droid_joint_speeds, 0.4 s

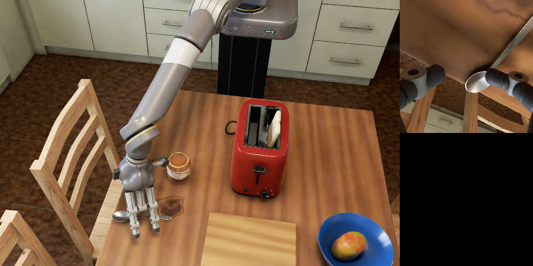R joints 12 75 -12 47 -10 59 -68, 795 -266 806, 10 -17 -98, 82 57 -1, 47, tips 0 -38 164, 30 122 159, 0 33 164, -30 123 159. Torso joints 797. Camera 1473 51 1849, -68 -11 -72, -16 99 0

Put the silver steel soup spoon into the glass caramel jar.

[-0.10, 0.02, 0.01, -0.06, 0.03, 0.19, 0.18, 0.79, 0.000, 0.006, -0.002, 0.000, 0.000, 0.000, 0.000, -0.011, 0.000, 0.000, 0.000, 0.000, 0.000]
